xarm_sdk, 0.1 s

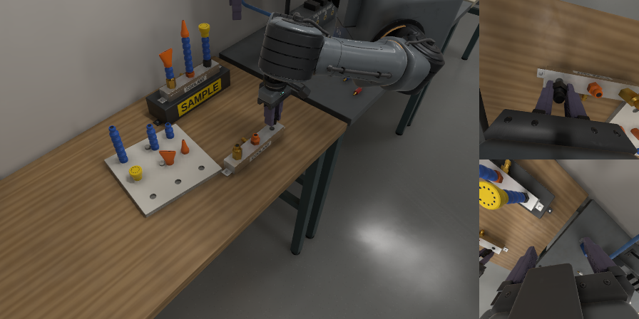R 381 -270 257, 0 0 -100, 0 -100 0, 94. L 305 81 76, 0 0 -100, 74 67 0, 25. Base. Camera 489 891 804, -7 -67 -74, -99 11 -1
right.set_servo_cartesian([380.5, -269.8, 256.6, -180.0, 0.0, 0.0])
right.set_gripper_position(850)
left.set_servo_cartesian([305.0, 81.2, 75.7, 179.9, -0.2, 131.9])
left.set_gripper_position(225)
base.move(0.0, 0.0, 0.0)

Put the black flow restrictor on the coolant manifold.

left.set_servo_cartesian([305.0, 81.2, 69.7, 179.9, -0.2, 131.9])
left.set_gripper_position(127)
base.move(-0.2, 0.1, 0.0)
